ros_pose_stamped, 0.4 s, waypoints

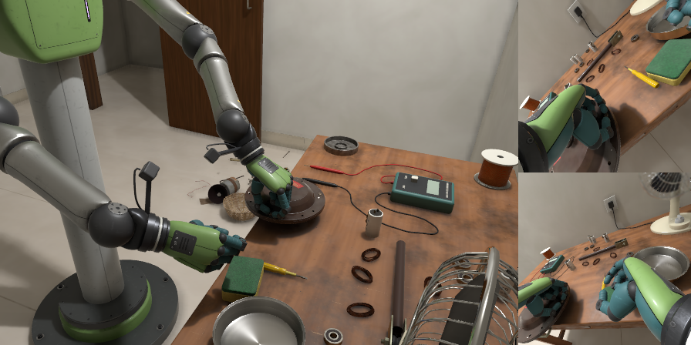R 731 -152 821, 8 86 -51, 100 -7 3, 5, tips 18 33 107, 18 61 108, 6 44 74, -10 40 66, -22 39 59. L 719 17 763, 9 0 -100, -100 1 -9, 2, tips 18 -33 106, 21 -56 109, 6 -44 67, -10 -41 60, -22 -40 54. Camera 1103 -649 1318, -47 73 -50, 84 54 1
right_pose: {position: {x: 0.7314, y: -0.1524, z: 0.8208}, orientation: {x: -0.630, y: -0.596, z: -0.373, w: 0.329}}
right_gripper: {position: 0.0047}
right_thumb: {thumb_x: 0.0176, thumb_y: 0.0327, thumb_z: 0.1068}
right_index: {index_x: 0.0179, index_y: 0.0610, index_z: 0.1079}
right_middle: {middle_x: 0.0064, middle_y: 0.0436, middle_z: 0.0740}
right_ring: {ring_x: -0.0102, ring_y: 0.0405, ring_z: 0.0655}
right_little: {little_x: -0.0218, little_y: 0.0391, little_z: 0.0593}
left_pose: {position: {x: 0.7191, y: 0.0169, z: 0.7632}, orientation: {x: -0.704, y: 0.709, z: -0.033, w: 0.031}}
left_gripper: {position: 0.0022}
left_thumb: {thumb_x: 0.0182, thumb_y: -0.0328, thumb_z: 0.1065}
left_index: {index_x: 0.0210, index_y: -0.0563, index_z: 0.1090}
left_middle: {middle_x: 0.0065, middle_y: -0.0437, middle_z: 0.0671}
left_ring: {ring_x: -0.0101, ring_y: -0.0411, ring_z: 0.0602}
left_little: {little_x: -0.0220, little_y: -0.0399, little_z: 0.0542}

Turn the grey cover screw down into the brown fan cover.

right_pose: {position: {x: 0.7314, y: -0.1526, z: 0.8208}, orientation: {x: -0.630, y: -0.596, z: -0.373, w: 0.329}}
right_gripper: {position: 0.0048}
right_thumb: {thumb_x: 0.0177, thumb_y: 0.0318, thumb_z: 0.1068}
right_index: {index_x: 0.0180, index_y: 0.0614, index_z: 0.1078}
right_middle: {middle_x: 0.0063, middle_y: 0.0436, middle_z: 0.0737}
right_ring: {ring_x: -0.0102, ring_y: 0.0405, ring_z: 0.0657}
right_little: {little_x: -0.0216, little_y: 0.0390, little_z: 0.0592}
left_pose: {position: {x: 0.7183, y: 0.0170, z: 0.7635}, orientation: {x: -0.860, y: 0.508, z: -0.025, w: 0.041}}
left_gripper: {position: 0.0000}
left_thumb: {thumb_x: 0.0172, thumb_y: -0.0378, thumb_z: 0.1065}
left_index: {index_x: 0.0190, index_y: -0.0513, index_z: 0.1080}
left_middle: {middle_x: 0.0065, middle_y: -0.0437, middle_z: 0.0741}
left_ring: {ring_x: -0.0101, ring_y: -0.0401, ring_z: 0.0662}
left_little: {little_x: -0.0209, little_y: -0.0389, little_z: 0.0592}
